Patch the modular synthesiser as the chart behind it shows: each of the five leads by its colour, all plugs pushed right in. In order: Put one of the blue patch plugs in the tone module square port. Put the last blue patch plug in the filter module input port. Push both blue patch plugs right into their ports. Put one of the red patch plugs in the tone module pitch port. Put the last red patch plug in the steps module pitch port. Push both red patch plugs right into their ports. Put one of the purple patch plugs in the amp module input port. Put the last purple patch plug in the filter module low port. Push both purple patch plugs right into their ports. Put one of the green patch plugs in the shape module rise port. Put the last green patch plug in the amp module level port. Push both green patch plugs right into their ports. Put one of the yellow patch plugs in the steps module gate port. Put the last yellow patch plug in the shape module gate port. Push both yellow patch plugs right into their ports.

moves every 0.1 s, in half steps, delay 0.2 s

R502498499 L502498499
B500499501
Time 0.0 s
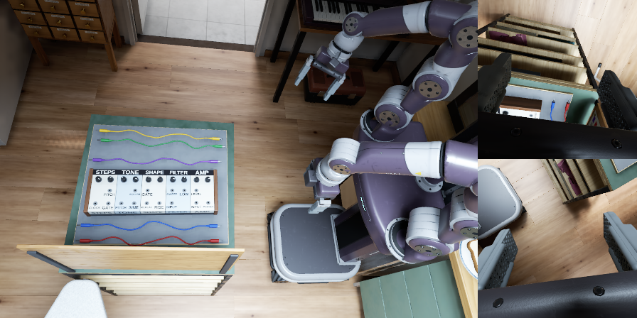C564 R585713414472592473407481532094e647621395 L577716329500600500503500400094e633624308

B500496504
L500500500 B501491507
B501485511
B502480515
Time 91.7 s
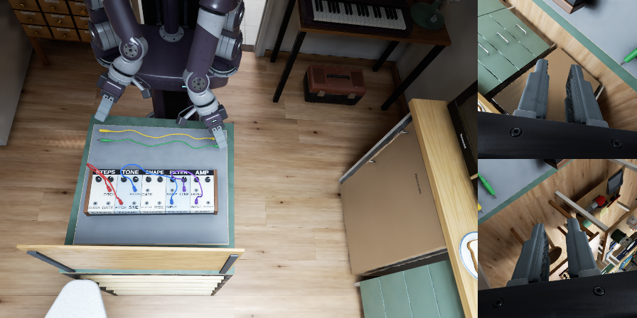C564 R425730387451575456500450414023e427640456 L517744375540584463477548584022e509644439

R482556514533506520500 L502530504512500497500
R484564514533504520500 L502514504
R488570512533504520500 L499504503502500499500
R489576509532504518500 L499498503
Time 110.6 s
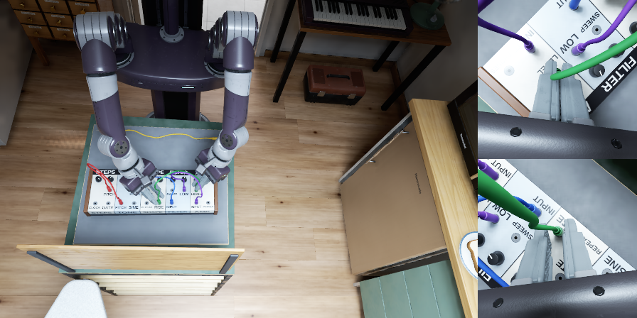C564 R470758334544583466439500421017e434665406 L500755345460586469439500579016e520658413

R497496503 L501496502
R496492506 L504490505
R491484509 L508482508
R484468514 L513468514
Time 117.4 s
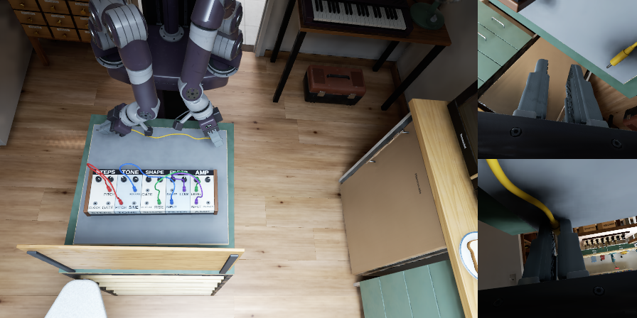C564 R416772401427568500499500400009e451666415 L515753383541587472478539589022e505645435

R502478499496502495500 L501500506503502497500
R505474496491504491500 L500502511506504493500
R507480490486506482500 L499506518512504488500
R511484484483506477500 L498510525517506484500
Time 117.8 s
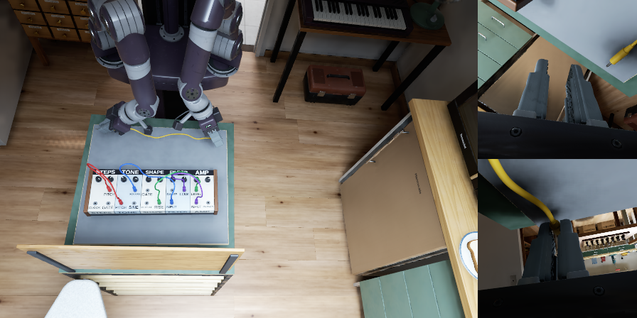C564 R416768400430571499498497400009e448661418 L515753384542586473480538590022e505645435

R512490482481508473500 L498514529523508477500
R511492480479508472500 L499514531524510476500
R511492480478510470500 L499516533526510475500
R513492481480510470500 L499514533528508474500
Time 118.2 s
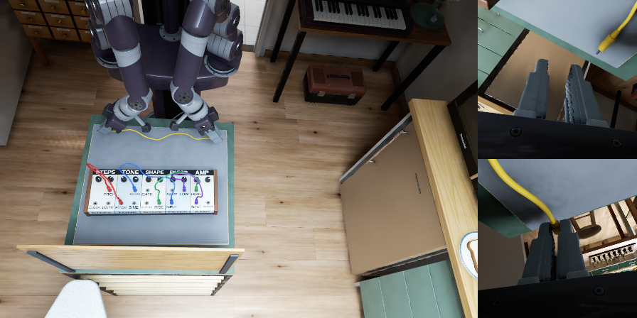C564 R418766397441581494492486401009e443656423 L515756388552583482489528595022e501648431

R515492480480510470500 L499516533527508473500
R514492478479512468500 L499518531526508475500
R515492476479512468500 L501520528522506479500
R514492478480512470500 L501522522518502486500
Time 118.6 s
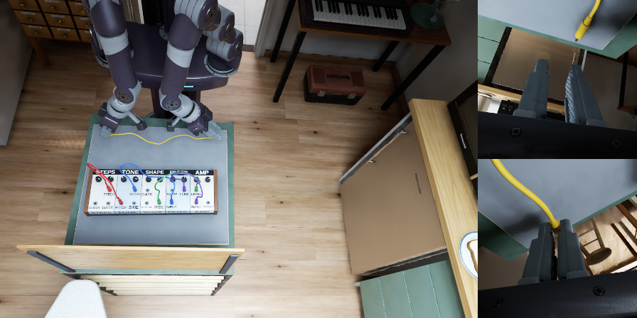C564 R421765392459590484480474405009e436651428 L515759395566574493499511599022e493653425

R513492481483512472500 L501520513509502491500
R512492484486510473500 L501516506
R510494487489508481500 L502508504500500500500
R506494493492504488500 L501502502
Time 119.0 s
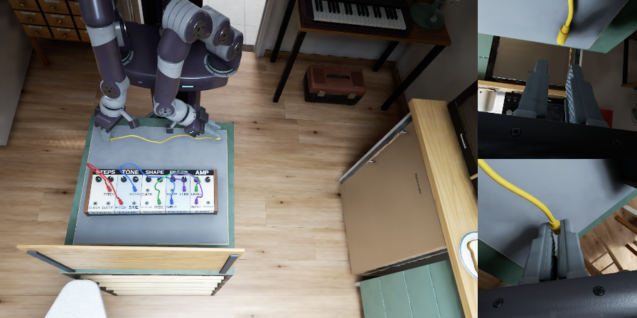C564 R424764387479594474464468412009e429648434 L515764398573568499501500600022e486661419

R504496498496502495500
hold
hold
hold
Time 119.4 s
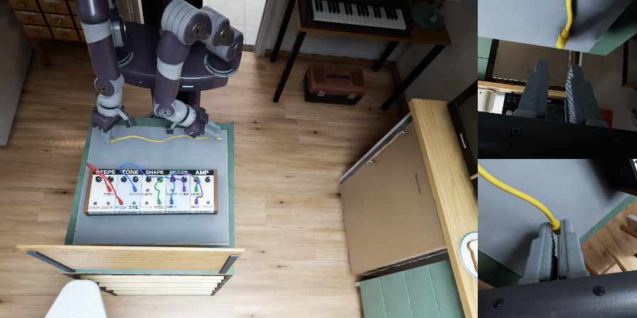C564 R425764386484594471460467414009e428648435 L515765398573568499501500600022e486661419

R501498502
hold
hold
L503500501
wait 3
L499504503
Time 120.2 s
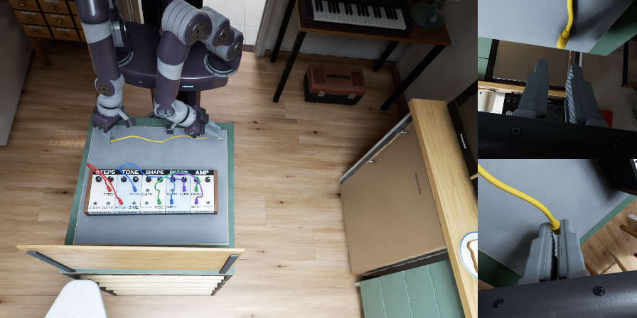C564 R425764386483594471461467414009e428648435 L515765398573568499501500600022e486661419

L497512503
L497520503
L497524503
L497526503
L499524503
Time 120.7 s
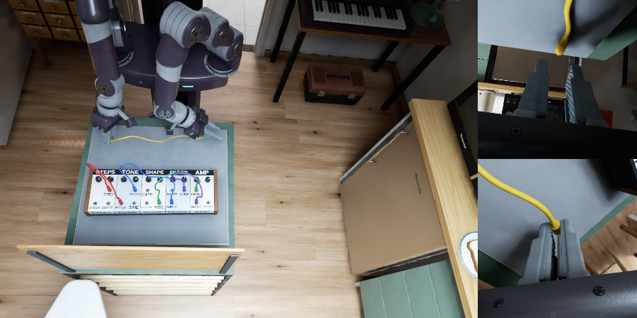C564 R425764386483594471461467414009e428648435 L515767398573568499501500600022e484663417

L501516502
L501510502
hold
hold
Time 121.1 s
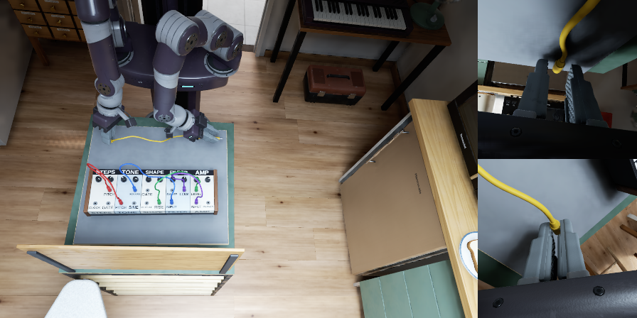C564 R425764386483594471461467414009e428648435 L514772398573568499501500600022e482667415

L501502502
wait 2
L503500501
L505500502
hold
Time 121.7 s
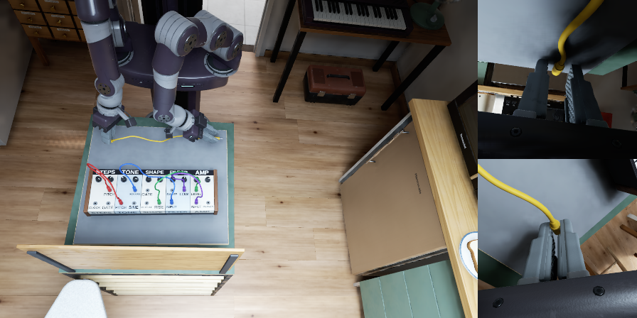C564 R425764386483594471461467414009e428648435 L514773398573568499501500600022e482667414

hold
L501500502500500500478
hold
hold
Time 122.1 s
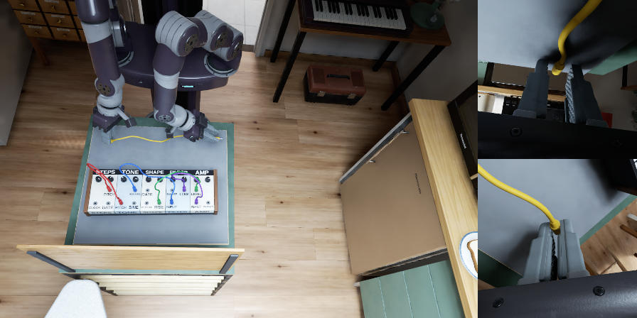C564 R425764386483594471461467414009e428648435 L514773399573568499501500600022e482667414

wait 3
L503498501
L501490502
L501480502
R501490502497500499500 L500460500495500504500
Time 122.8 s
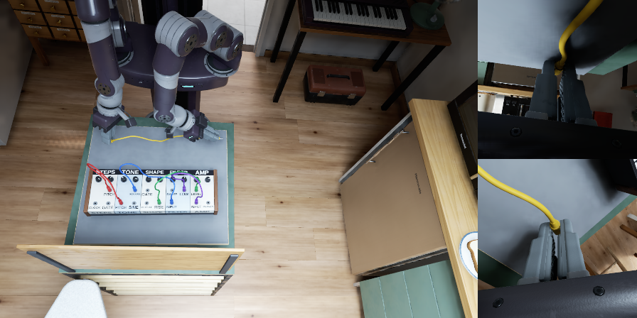C564 R425764386483594471461467414009e428648435 L514773398573568499501500600009e482667414

R500480500494500496500 L500440500491500509500
R502464499488502497500 L498422501482500513500
R504450498482502495500 L497412499474500516500
R503438497480500494500 L497412497471500519500
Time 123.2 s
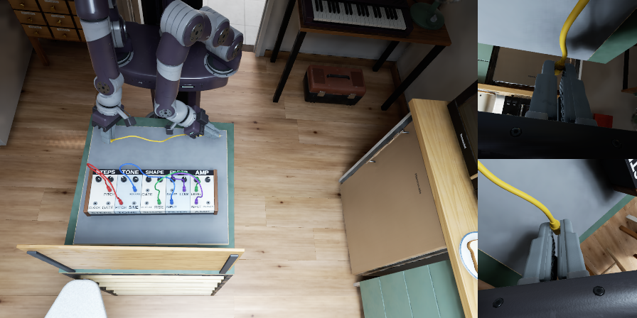C564 R424762386484594470460466415009e428647437 L514765398571570496502503600009e486660420

R501430493477500493500 L496416495470498522500
R501428488477502493500 L494424492469498523500e571458600
R502430486476502491500 L491430491469500523500e567470597
R503432483475502489500 L491434489469500523500e561478589
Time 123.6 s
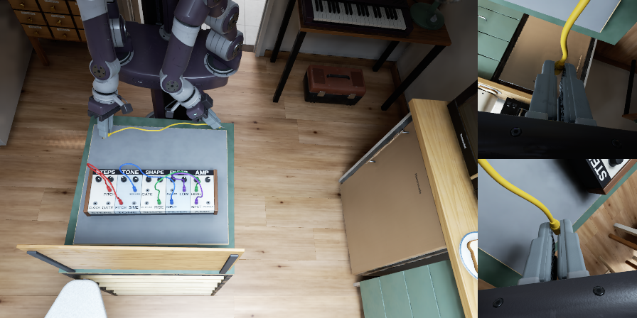C564 R425748384489588454457454422009e424642454 L513745397558579479499526597009e504643445

R504430479475502487500 L488436488469500523500e556484580
R502432475475502487500 L487442486469500525500
R502434471476502486500 L486446482469502525500
R504438465477502484500 L485450481469502525500
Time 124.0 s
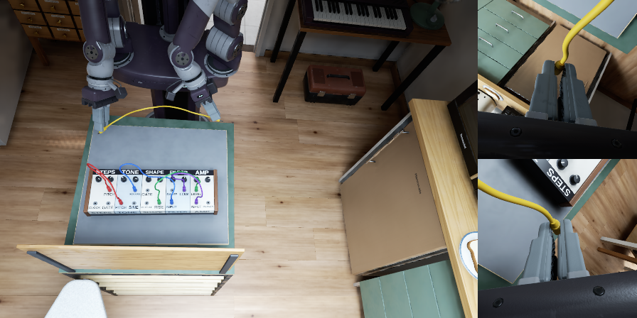C564 R426735380495580440452445431009e422642467 L511731395545581461493547588009e516640462

R506442460479500483500 L481454478469500525500
R506446454483498481500 L476460471473500527500
R506454449484498479500 L470468467475502528500
R505464443489496476500 L464476459478502529500
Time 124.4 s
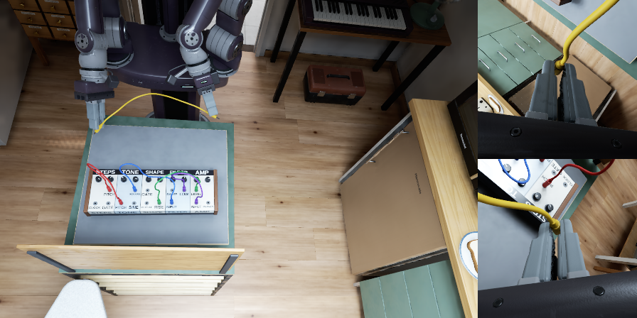C564 R426724374502571429446441440009e422641470 L508722391531578445485561578009e522640471

R506472440494494476500 L458486455479502531500
R506484440498492477500 L454492450482502534500
R506488440500492476500 L453498449487502534500
R507492442505490476500 L452500447491502535500
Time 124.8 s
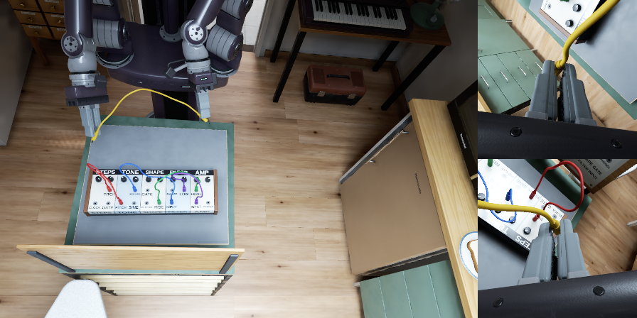C564 R428717362514564425438446443009e422640462 L501716384515573433471568567009e523640474

R510498443507488477500 L450500448494504536500
R508502444509488481500 L450500448495504537500
R507508447510488483500 L450500448498504536500
R507518453512488484500 L451500449501504537500
